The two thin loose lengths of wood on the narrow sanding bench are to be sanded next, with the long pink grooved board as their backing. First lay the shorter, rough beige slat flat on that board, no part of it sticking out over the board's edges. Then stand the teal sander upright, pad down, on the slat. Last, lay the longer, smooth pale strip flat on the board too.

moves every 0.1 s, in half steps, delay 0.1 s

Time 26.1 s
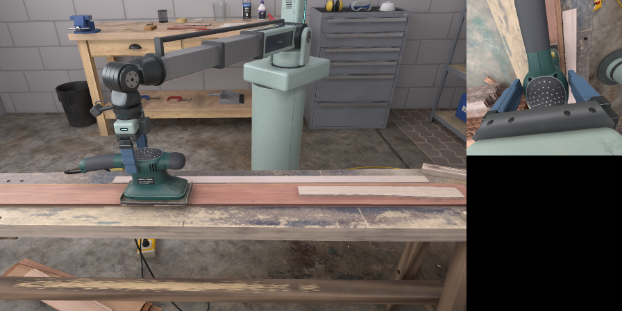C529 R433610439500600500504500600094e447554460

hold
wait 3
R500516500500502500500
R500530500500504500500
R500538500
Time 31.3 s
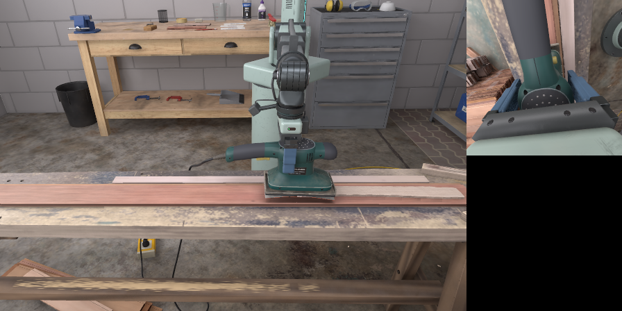C529 R535611436499600500505500600090e539555461

R615492498
R615490498
R614492497499498498500
R616492496
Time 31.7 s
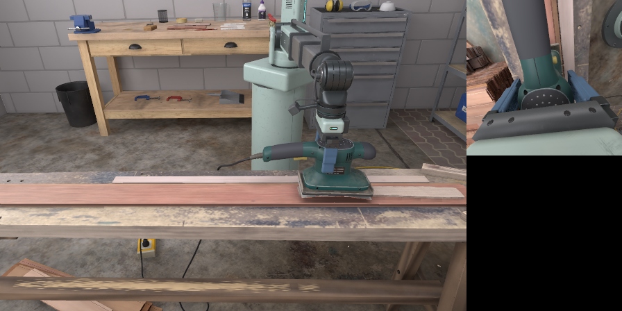C529 R560611436499600500505500600090e561555461

R618492497
R613490499
R610490498
R604490498
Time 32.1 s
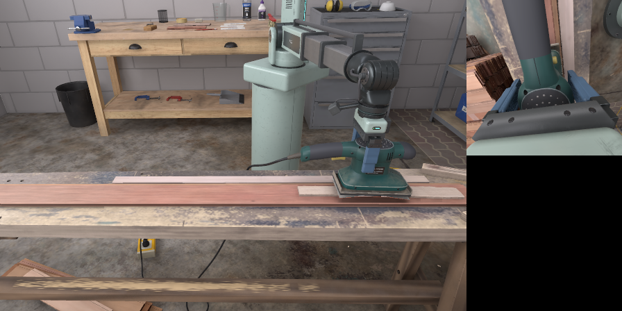C529 R584611435499600500505500600090e582555460

R583492498
R558492499
R529490499
R511490501499498498500
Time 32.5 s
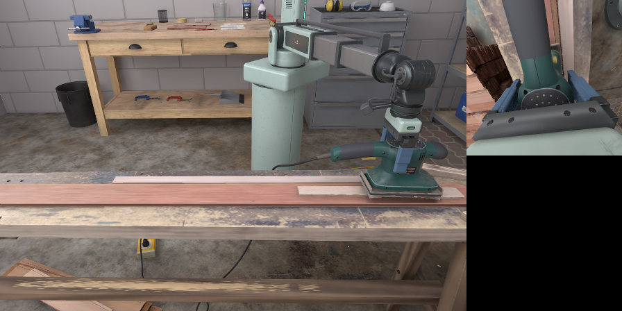C529 R602612435499600500505500600090e598555459

R498490501
hold
hold
hold
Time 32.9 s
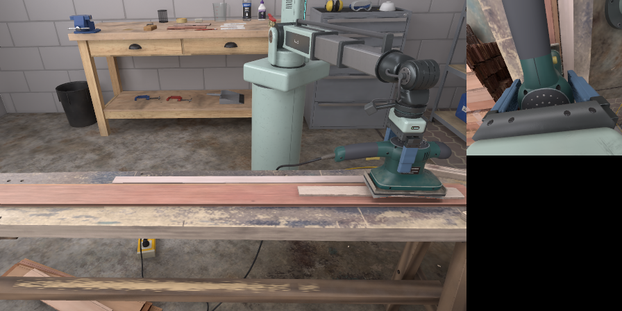C529 R604612435500600500504500600090e599555459

hold
R498488501
hold
R500490500
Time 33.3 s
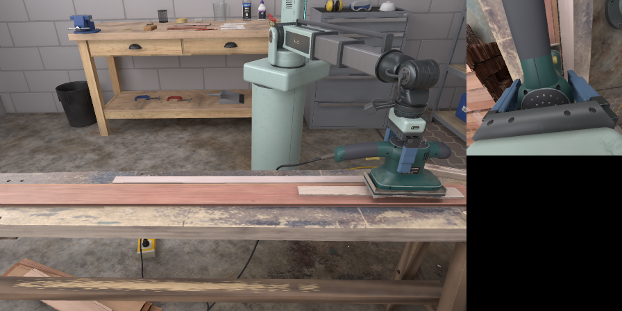C529 R603611435500600500504500600090e599555459

hold
hold
hold
hold
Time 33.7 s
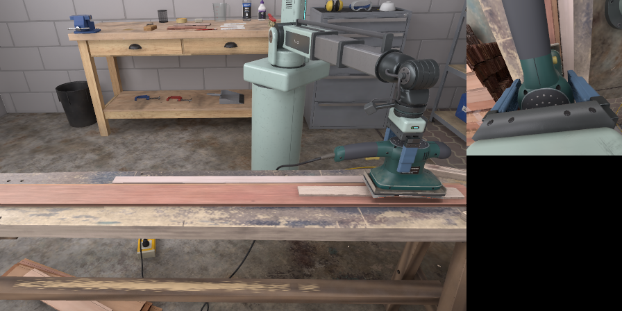C529 R603611435500600500504500600090e599555459

hold
hold
hold
hold
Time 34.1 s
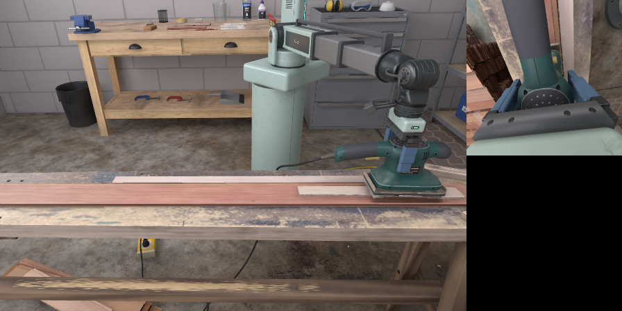C529 R603611435500600500504500600090e599555459

hold
hold
hold
R500498500
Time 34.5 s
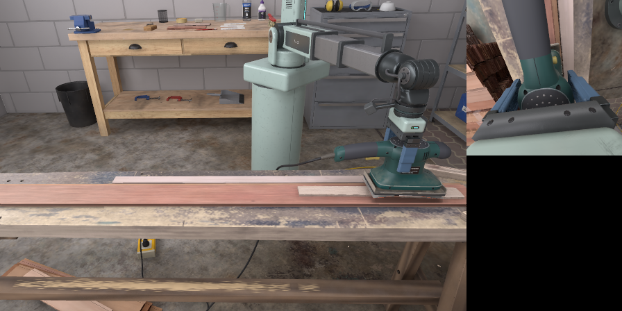C529 R603611435500600500504500600090e599555459

R501506502
R501512502
R502518501499500498510
R502510499
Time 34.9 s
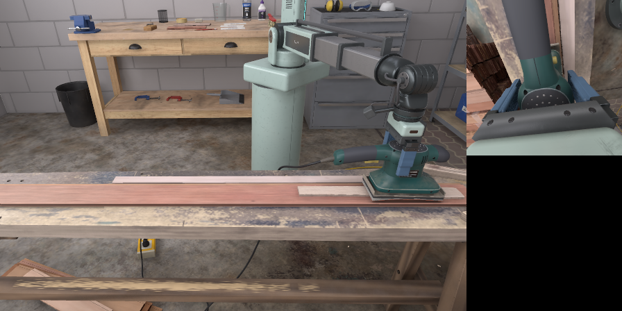C529 R603615435499600500504500600090e599558460

hold
R500500500
hold
hold
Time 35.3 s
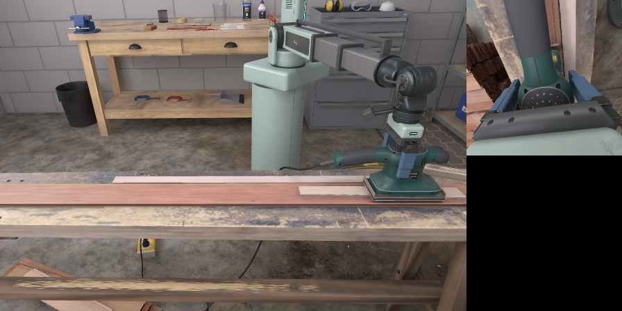C529 R604615435500600500504500600094e599559459

hold
hold
hold
R502502499
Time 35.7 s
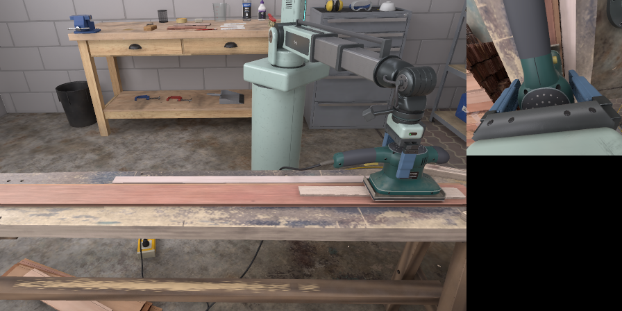C529 R603616435500600500504500600094e599559460

hold
hold
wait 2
R492482500
R486460502
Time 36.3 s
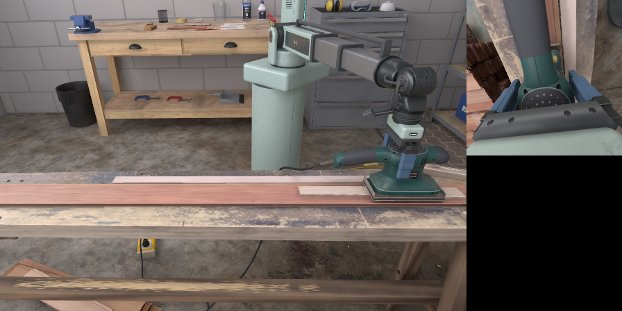C529 R604616435500600500504500600094e599559459

R484440501
R486430502500500500460
R480424504501500502460
R467426508501500502460
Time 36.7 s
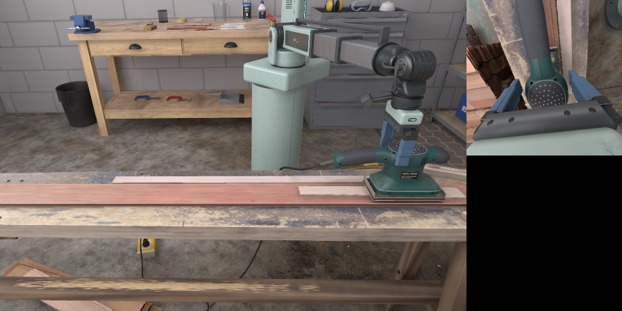C529 R601605435500600500504500600094e596549460

R438454515
R407486524502500499464
R396502528
R394502528500500500500
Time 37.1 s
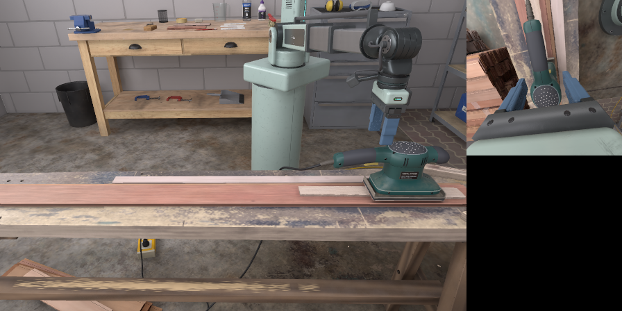C529 R588595438500600500504500600067e585541463

R394504528
R391504527
R396504528
R396506528
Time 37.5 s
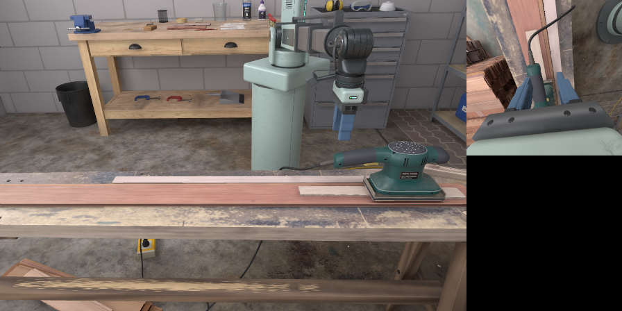C529 R565595444500600500504500600049e565541469

R394512528
R397522527
R405534525
R411548523
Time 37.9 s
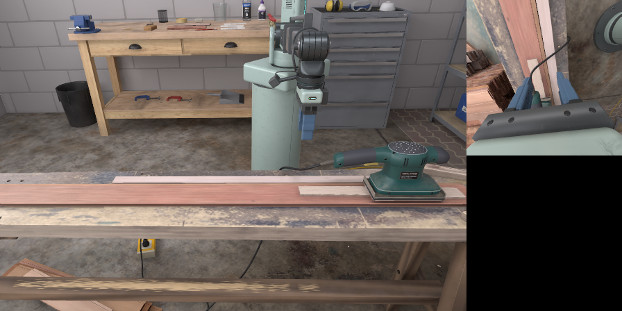C529 R543598450500600500504500600049e546544475

R424566519
R440580516
R452590513
R459588510
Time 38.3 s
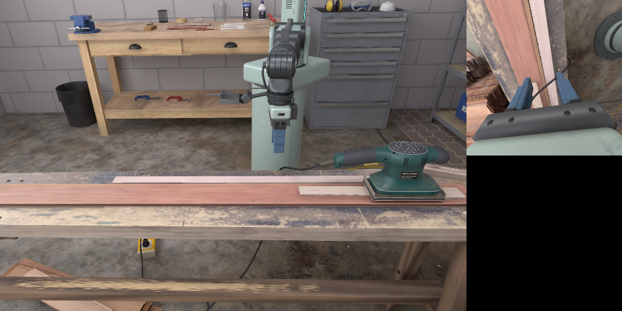C529 R527611454500600500504500600049e532555479

R469572507
R479548506
R489526504
hold
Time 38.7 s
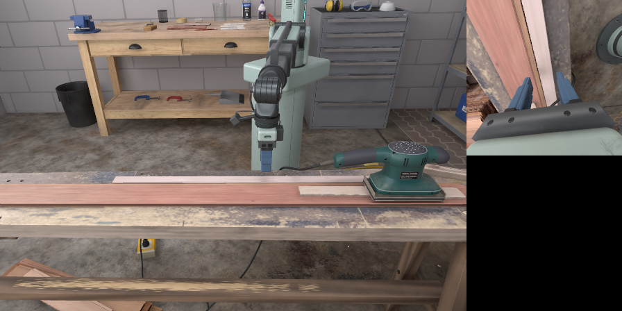C529 R520627456500600500504500600049e526569480

hold
hold
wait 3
R497514509
R493528517
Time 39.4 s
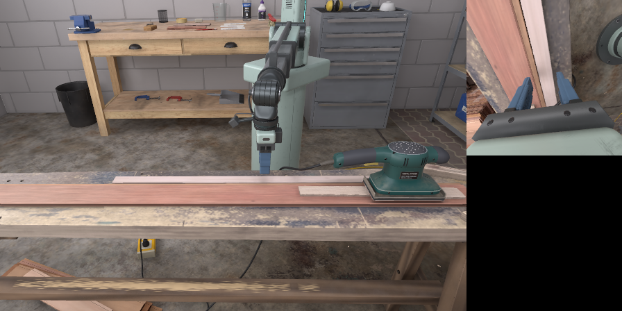C529 R520628456500600500504500600049e526569480

R490536522
R490536522
R493530517
R497522509
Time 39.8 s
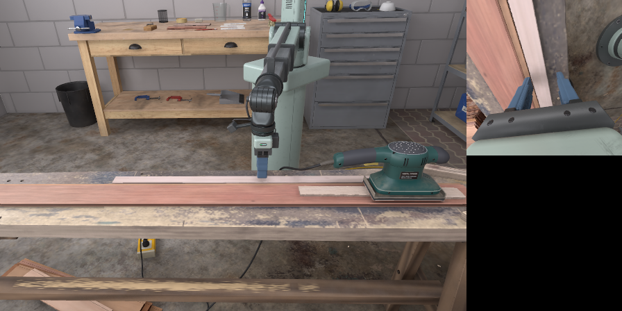C529 R518634460500600500504500600049e524575484

R499518504
R501516502
R502510512
R501508523
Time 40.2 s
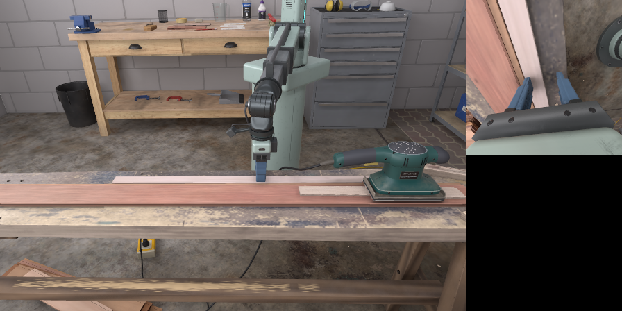C529 R517638462500600500504500600049e524579486

R501508531
R501508529
R500508521
hold
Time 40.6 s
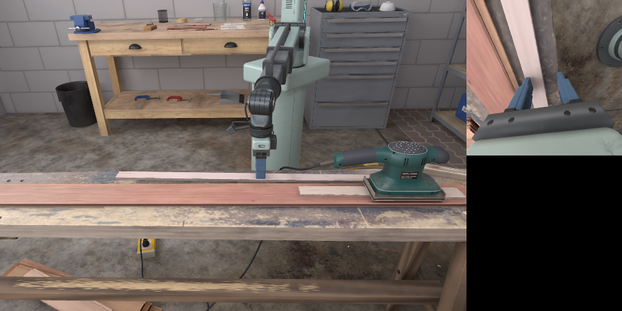C529 R518638466500600499504501600049e524578491

R501508502
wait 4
R501496502
R502488499
R501488489502502499500
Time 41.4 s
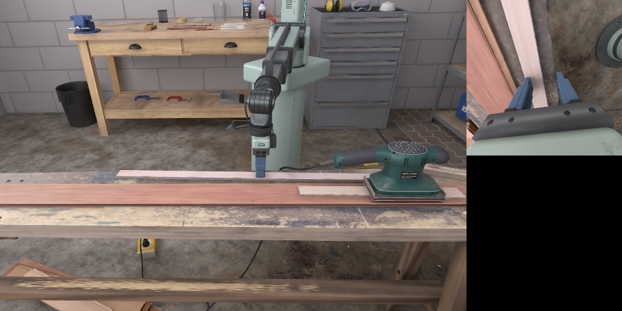C529 R518637468500600499504501600049e524578492

R500494479500504500500
R499498477500504500500
R500502479500504500500
R498508488
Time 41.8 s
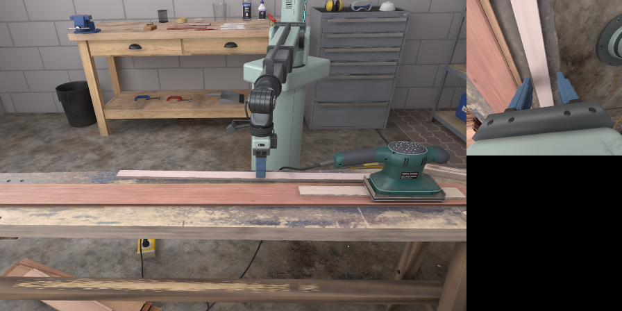C529 R518636464500600500507500600049e524577489

R499514496
R500518500
R500518500
hold
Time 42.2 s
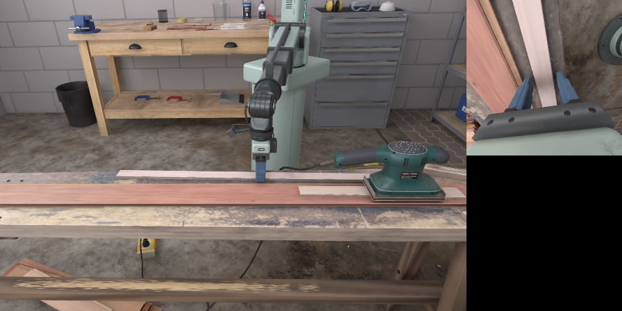C529 R517639463500600500507500600049e524579487

R500504500
R500500500500500500460
R500500500500500500460
R500500500500500500460
R500500500500500500460
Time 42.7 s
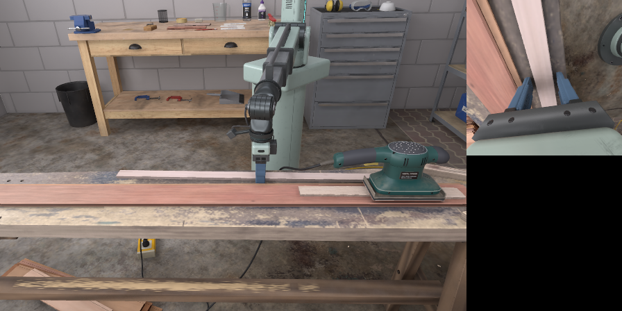C529 R517640463500600500507500600045e524580487

R500500500500500500464
hold
hold
hold
R496482501
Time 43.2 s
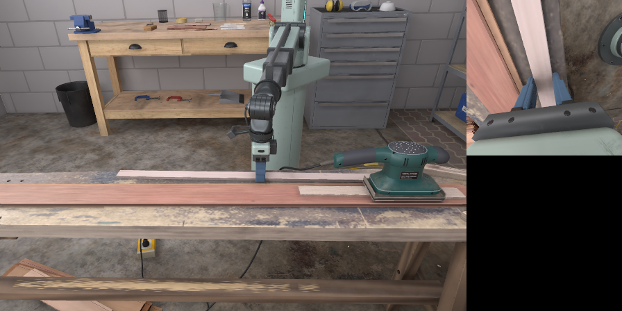C529 R517640463500600500507500600034e524580487

R490466501
R473462502
R454470501
R425482502
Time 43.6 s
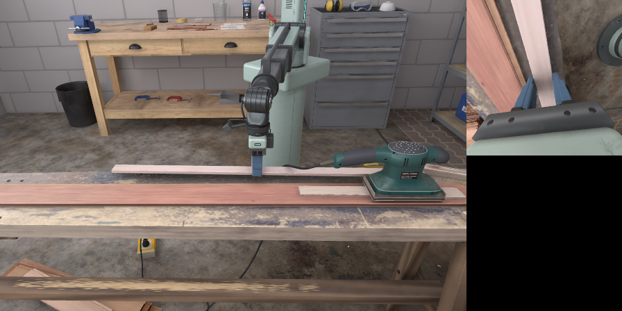C529 R513634463500600500507500600034e522576487

R403492503
R392494504500498500500
R393494506
R393494506
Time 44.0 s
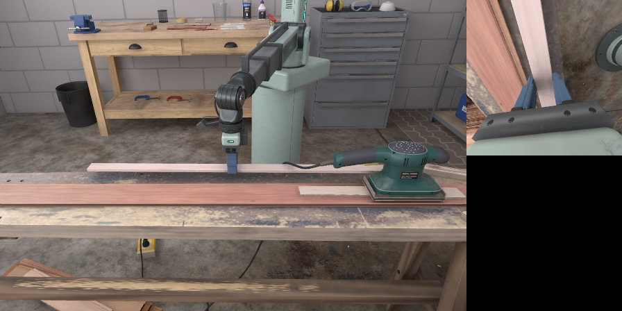C529 R493632464500600500506500600034e505574487

R392496504500498500500
R390496502
R395494499
R395494490
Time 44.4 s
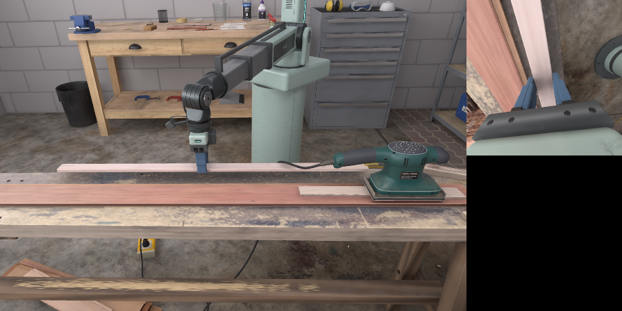C529 R470632464500600500505500600034e485573487

R398496481501498502500
R398498468
R402500459
R404500452
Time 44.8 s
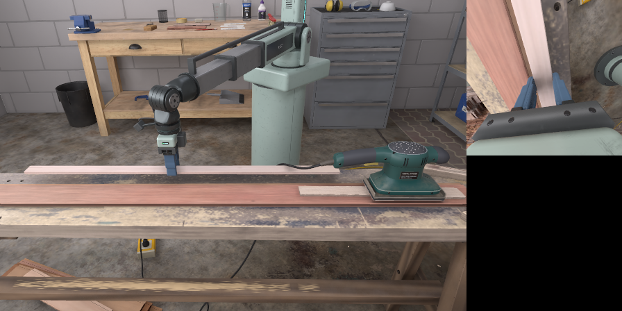C529 R449631459499600500504500600034e465573482

R403500450
R407498449
R405500450
R418500456
